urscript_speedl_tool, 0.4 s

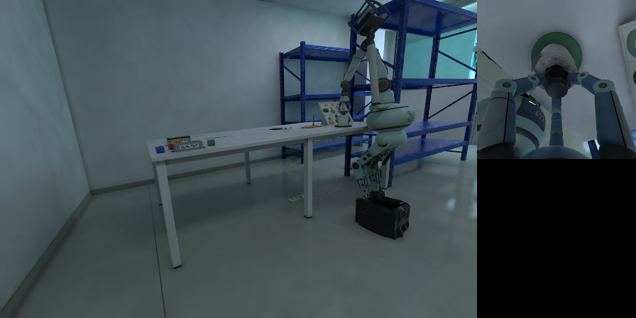R 1039 48 2018, 0 100 0, 60 0 80, 41, tips 0 -29 146, 25 15 147, -25 15 147. Base. Camera 947, -2 22 98, 100 7 0

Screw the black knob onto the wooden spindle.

speedl(in_tool([0.000, 0.000, 0.000, -0.01, 0.01, -2.08]), a=5)
rq_move(180)
set_thumb([0.000, 0.000, 0.000])
set_index([0.000, 0.000, 0.000])
set_middle([0.000, 0.000, 0.000])
set_base([0.000, 0.000, 0.000])
